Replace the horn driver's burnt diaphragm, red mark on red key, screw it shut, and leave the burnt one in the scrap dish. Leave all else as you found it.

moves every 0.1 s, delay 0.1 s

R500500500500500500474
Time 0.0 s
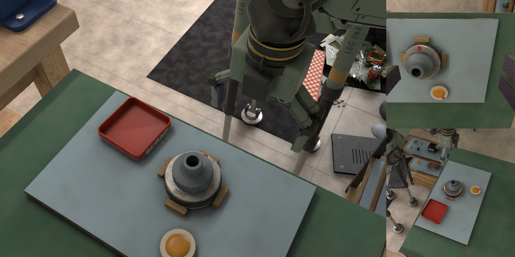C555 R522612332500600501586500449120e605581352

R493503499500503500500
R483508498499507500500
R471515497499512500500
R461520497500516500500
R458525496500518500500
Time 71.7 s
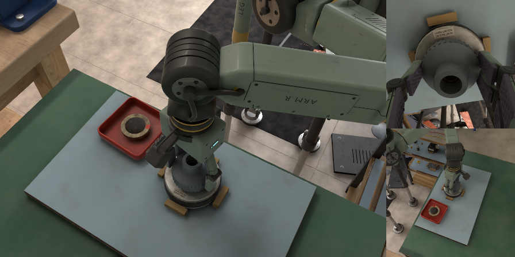C555 R498643330500600501433499574069e587597333

R500501500499555499500e499498500
R500502500499555499500e500496501
R500502500499555499500e499498500
R500501500499554500500e499500500
R500502500499555500500e500498501
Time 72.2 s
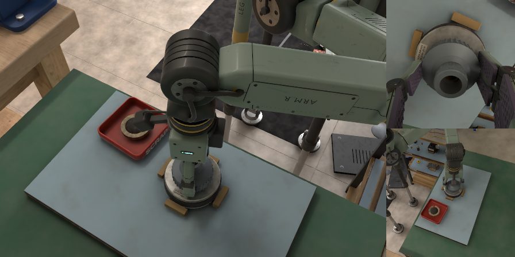C555 R498643330500600501525499597069e587597333

R500501500499554500500
R500502500499553500500e501498501
R500501500500554500500e502498501
R500502500500555500500e501498501
R500502500500554500500e500501500
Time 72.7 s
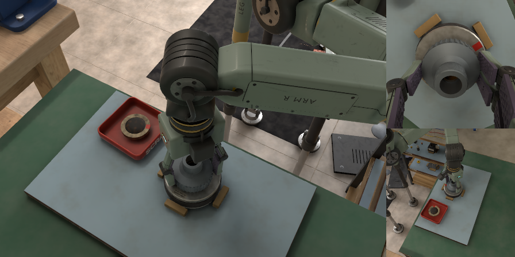C555 R498644330500600500595500531069e587597333

R500502500500555500500e500501500
R500502500500555500500e501499501
R500502500500555500500
R500501500500550500500
R500501500500531500500
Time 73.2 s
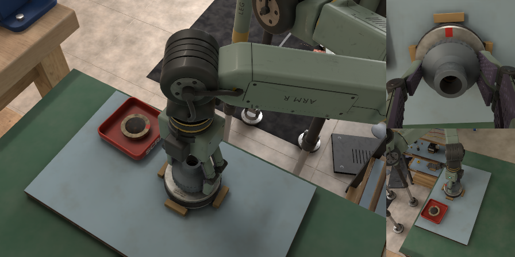C555 R498644330500600500577500437069e587598332

hold
R500501500500502500500
hold
R501501500500500500510
hold
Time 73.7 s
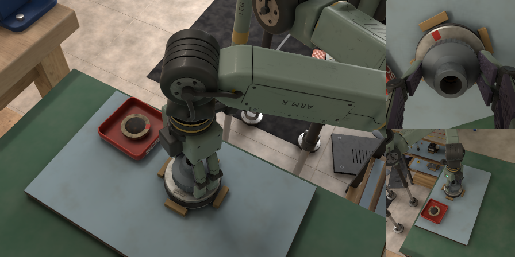C555 R498644330500600500557500418069e586601331

hold
hold
R499500500500496500500
R499500500500478500500
R500499500500458500500e502480506
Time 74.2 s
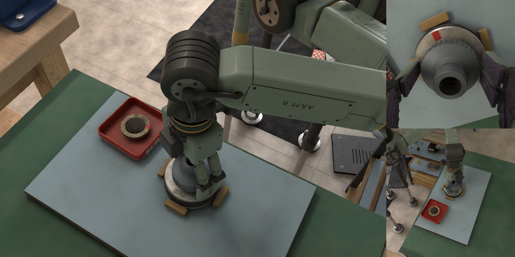C555 R498644330500600500562500421079e587601332

R500499500499449500500
R500500500500447500500
R500500500500446501500
R501500500500446501500
R500500500500447500500e501488505
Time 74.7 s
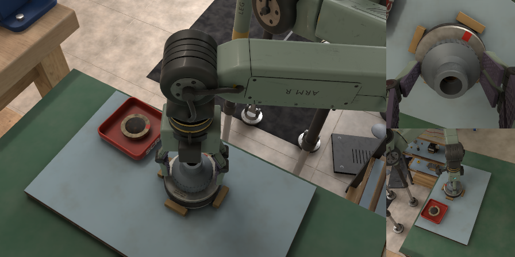C555 R498644330500600500600500505079e588590335

R500500500500447500500e500493503
R500500500500446501500e500494503
R500499500500446501500e501499501
R500500500500447500500e500500500
R500501500500446500500e500502499
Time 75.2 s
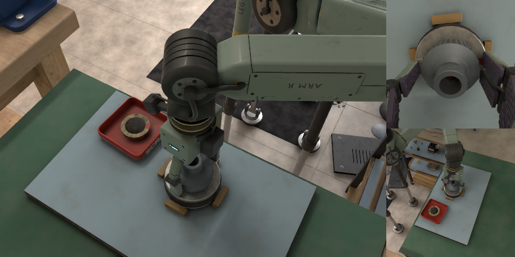C555 R498644330500600500551500586079e588586337

R500500500500446500500e500499500
R500500500500446500500e500502499
R500500500499446500500e500500500
R500500500499447500500e502501500
R500499500500446501500e501499501
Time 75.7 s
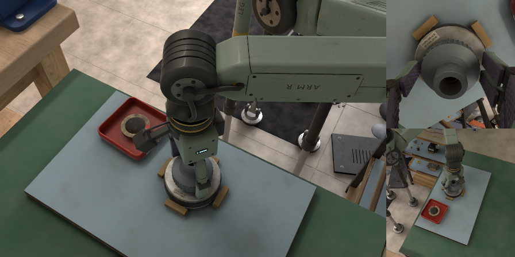C555 R498644330501600500456501590079e588586337

R500500500500445501500e501503499
R500500500500445500500e500500500
R500500500500447500500e499502499
R500500500500445500500e501498501
R500500500500446501500e500503499
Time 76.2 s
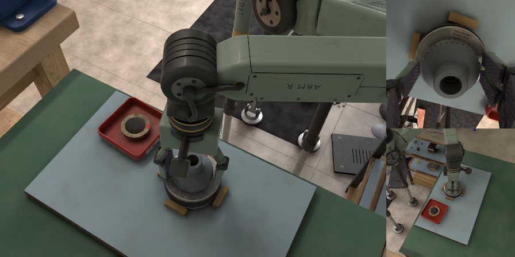C555 R498644330500600500401500512079e588586337

R500500500500446500500e500500500
R500500500500449500500e500504498
R500500500500468500500
R500500500500488500500
hold
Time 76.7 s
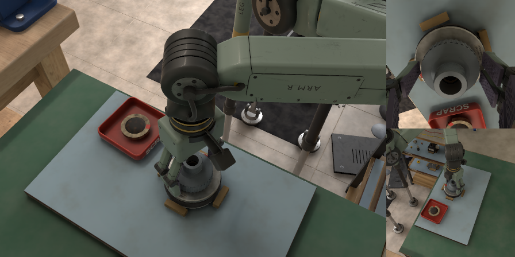C555 R498644330500600500421500439079e588587336

hold
R500500500500501500475
hold
hold
hold
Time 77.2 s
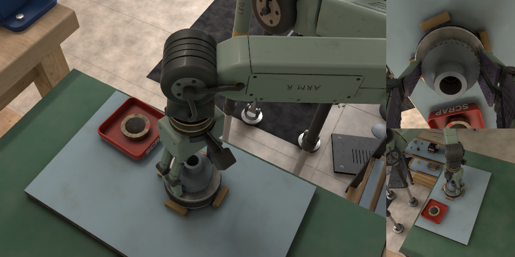C555 R498644330501600500421500439071e588587337

hold
hold
hold
hold
R500501500500503500500
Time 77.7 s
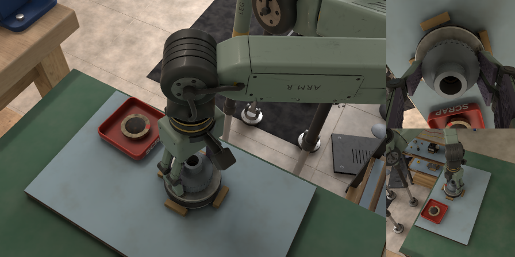C555 R498644330501600500421500439069e588587337

R500501500500522500500
R500502500500542500500e499521492
R500502500500552500500
R500502500500554500500
R500502500500554499500
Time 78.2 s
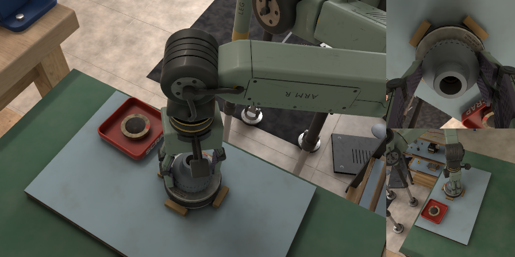C555 R498644330500600500400500494069e588593334

R500502500500555499500e499505498
R500502500500555499500
R500502500500554499500e501496501
R500502500500555499500
R500502500500554499500e499498500
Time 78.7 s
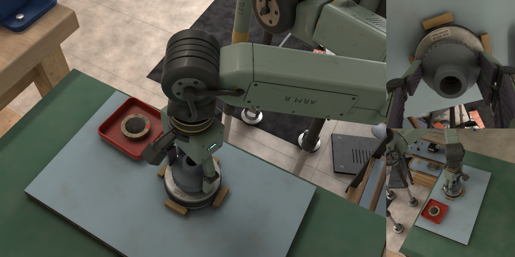C555 R498644330500600500441500581069e587597333

R500502500500555499500e499498500
R500502500499554499500e500499500
R501502500499555499500e500497501
R500502500499554499500
R500502500499554499500e501496501
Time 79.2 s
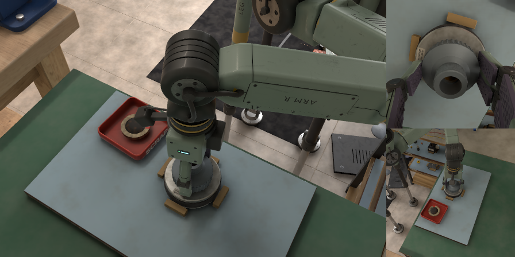C555 R498644330500600501536499593069e587597333

R500502500499555500500
R500502499500555500500e501498501
R500502499500555500500e501499501
R500502499500554500500e500501500
R500502499499554500500e500498501
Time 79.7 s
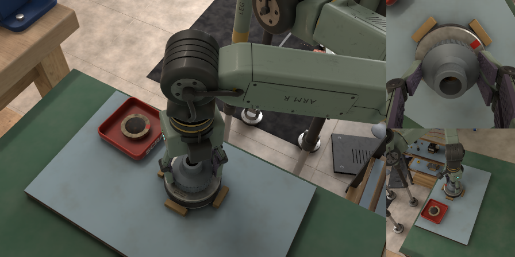C555 R498644330500600501598500521069e587597333

R500502499499555500500
R500502499499555499500e499502499
R500502499500554499500e499501499
R500502499500550499500
R500502499499533499500
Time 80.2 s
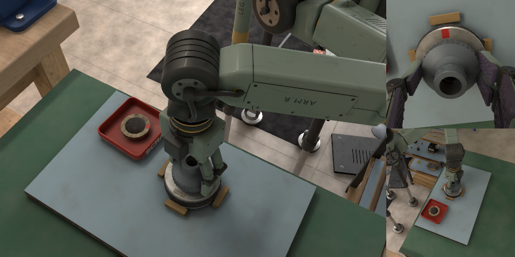C555 R498644330500600501571500429069e587598333

R500502500499512500500
hold
hold
R500500500500500500500
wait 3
R500500500500500500510
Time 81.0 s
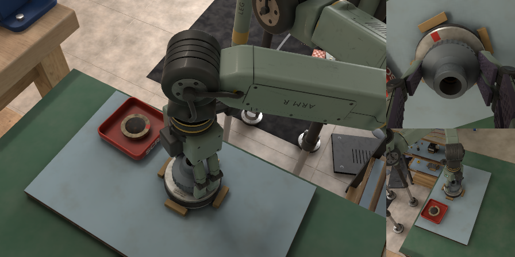C555 R498644330500600500555500417069e587600332

hold
hold
hold
R500500500500498500500
R500500500500482500500
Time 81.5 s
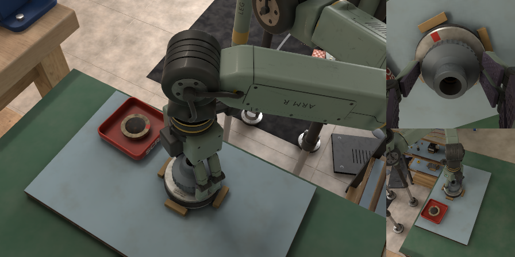C555 R498644330500600500556500417079e587600332

R500501500500461500500
R500500500500448500500
R500500500500445500500
R500500499500447500500
R500500500500446500500e501475510
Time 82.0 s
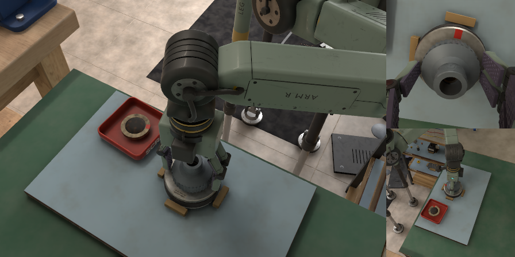C555 R498644330500600500598500479079e588593334

R500500500500445500500e501480508
R500500500500446500500e502493503
R500500500500446501500e501501500
R500500500499446501500e501504499
R500500500499445500500
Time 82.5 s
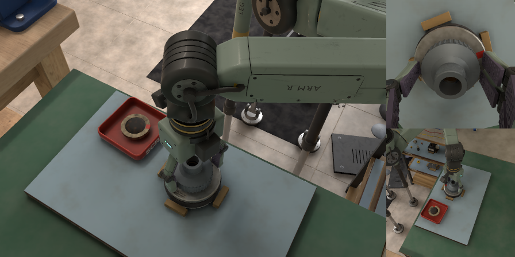C555 R498644330500600500570500571079e588586337

R500500500500447500500e500499500
R500500500500445500500e499499500
R500500500500446501500e501504499
R500500500500445501500e502498502
R500500500500447501500e501503499
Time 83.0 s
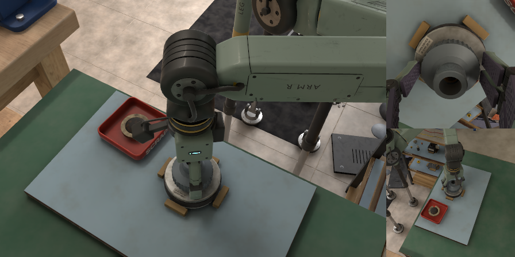C555 R498644330500600500479500598079e588586337

R500500500500445500500e499498500
R500500500500445500500e499504498
R501500500500445500500e500498501
R500500500500446500500e500502499
R500500500500445500500e500498501
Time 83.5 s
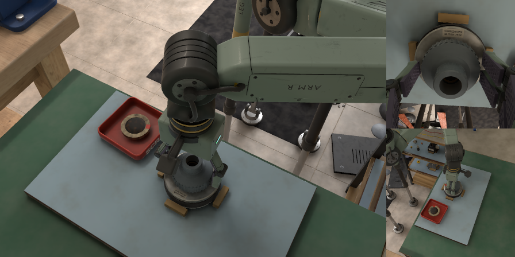C555 R498644330500600500406500535079e588586337

R500500500500447501500e500502500
R500500500500446500500e500499500
R500500500500447500500e499504498
R500500500500464500500
R500500500500485500500e500503499
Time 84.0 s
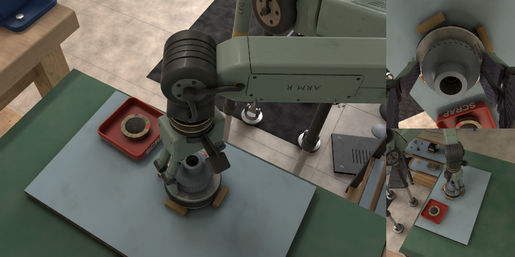C555 R498644330500600500418500443079e588586337

R500500500500497500500
hold
R500500500500500500475
hold
hold
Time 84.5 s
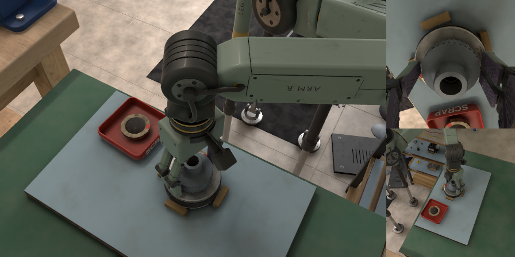C555 R498644330500600500422500438075e588587337

hold
hold
hold
hold
hold
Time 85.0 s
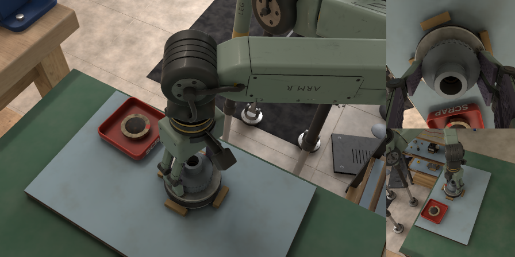C555 R498644330500600500422500438069e588587337

R500500500500502500500
R500501500500518500500
R500501500500539500500
R500501500500552500500
R500501500500555500500e498524491
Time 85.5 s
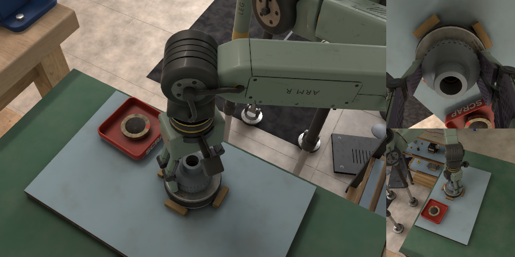C555 R498644330500600500404500471069e588590335

R500501500500555500500
R500501500500554499500e499507497
R500501500500555499500e499502499
R500501500500555499500e500496501
R500501500500554499500e499498500
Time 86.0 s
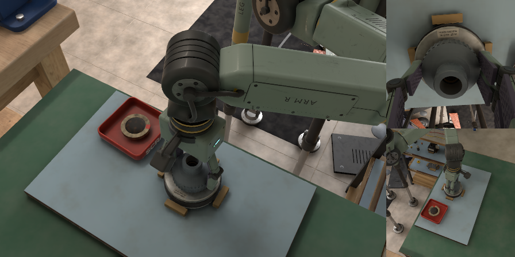C555 R498644330500600500424500565069e587598333

R500501500500554499500e499500499
R500501500500556499500e499498500
R500501500499556499500
R500501500499555499500e500499500
R500501500499555499500e500498500
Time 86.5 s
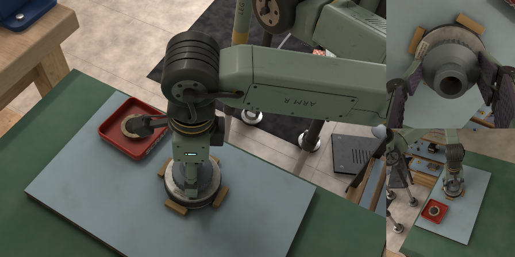C555 R498644330500600501514499599069e587598333

R500501500499554499500e500501499
R500501500499554500500e499500500
R500501500499553500500e500501500
R500501500500555500500e501498501
R500501499500555500500e501501500
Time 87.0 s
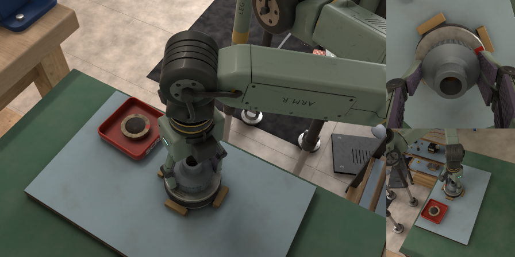C555 R498644330500600500591499542069e587598332

R500501499500554500500e501498501
R500501499500542500500e501495502
R500501499500529500500
R500501499500521500500
R500501499500520500500
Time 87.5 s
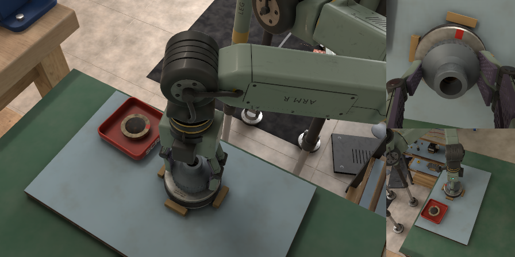C555 R498644330500600500595500468069e587597333

R500501499499519500500
R500501499499518500500e500497501
R500501499500518500500e501488504
R500501499500518499500
R500501499500519500500
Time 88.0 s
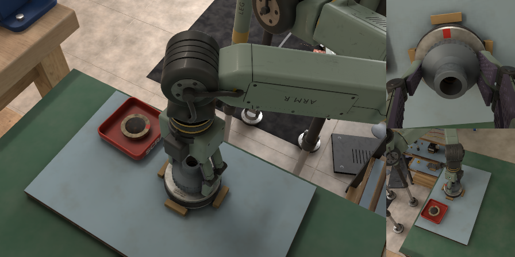C555 R498644330500600500578500437069e587597333

R500501499500519500500
R500501499499519500500
R500501499499519500500
R500500500500494500500
hold
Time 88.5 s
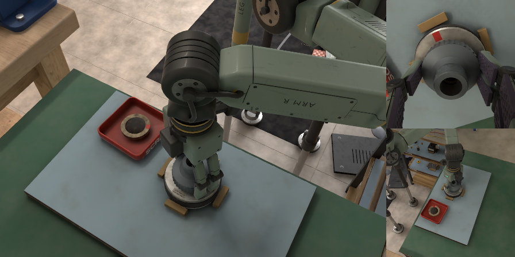C555 R498644330500600500556500417069e587599332

hold
hold
hold
R500500500500499500521
hold
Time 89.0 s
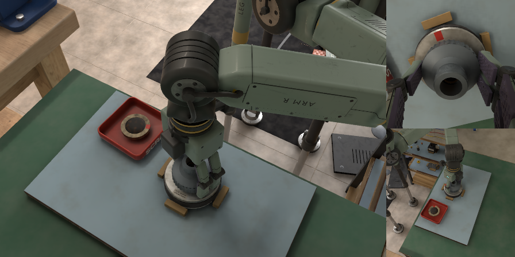C555 R498644330500600500565500424069e587598332

hold
hold
hold
hold
R500495500
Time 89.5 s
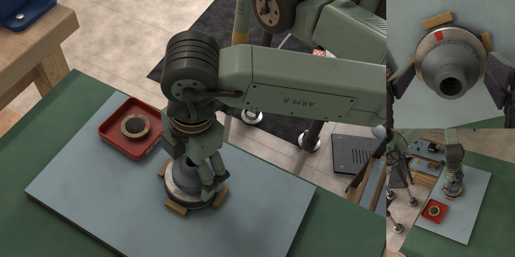C555 R498644330500600500565500424090e587598332

R500485500
R500473500
R500463500
R499457500
R500457500
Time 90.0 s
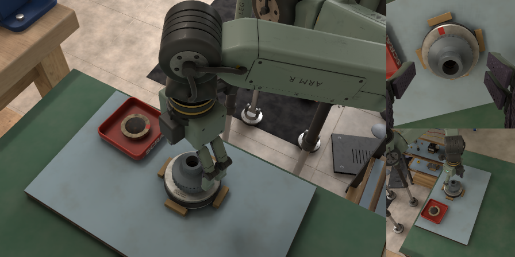C555 R498632330500600500566500424090e586593333

R500463500
R500472500e496484504
R500484500
R500494499
hold
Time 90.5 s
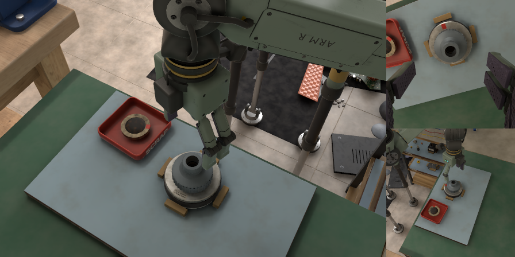C555 R498617330500600500565500424090e584585335

hold
hold
hold
hold
hold
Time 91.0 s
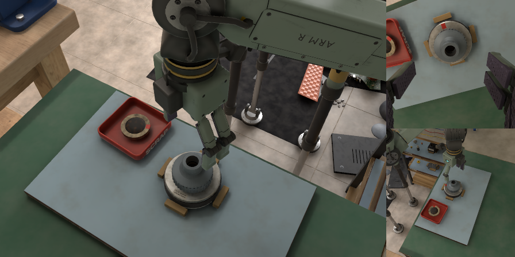C555 R498617330500600500565500424090e583585335

hold
hold
hold
hold
hold
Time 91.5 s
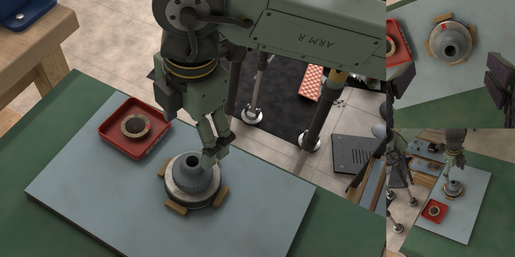C555 R498617330500600500565500424090e583585335

done
